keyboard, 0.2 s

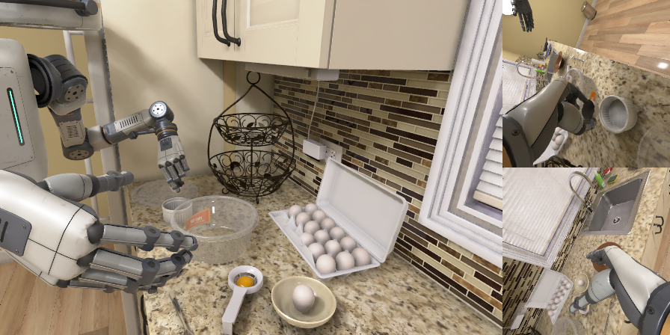R -100 156 288, 57 28 77, 69 34 -64, 96, tips 15 -12 123, 21 106 124, 4 106 125, -13 107 122, -28 104 102. L -202 363 827, 34 94 2, -8 1 100, 20, tips 15 -22 124, 15 -71 125, 6 -44 71, -10 -40 63, -21 -40 57. Camera 477, 1 34 94, 100 -3 0

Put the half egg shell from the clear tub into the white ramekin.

L> a6 f13 w5 j1 x15
